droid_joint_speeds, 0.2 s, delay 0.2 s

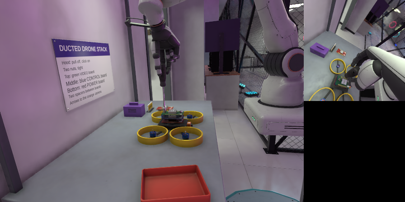R joints -22 17 89 -69 114 86, 572 70 1144, 2 1 -100, -15 -99 -1, 46, tips 21 33 177, 33 100 178, 8 100 178, -14 57 94, -31 55 85. Torso joints 562. Base. Camera 383 887 1215, 28 -93 -25, -96 -27 -8

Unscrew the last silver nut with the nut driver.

[0.23, 0.37, -0.56, -0.24, 1.10, 0.21, 0.72, 0.001, 0.011, -0.005, 0.000, -0.003, -0.002, -0.006, 0.002, -0.002, 0.000, 0.000, 0.000, 0.000, 0.000, 0.000, 0.000, 0.000, 0.000, 0.00]
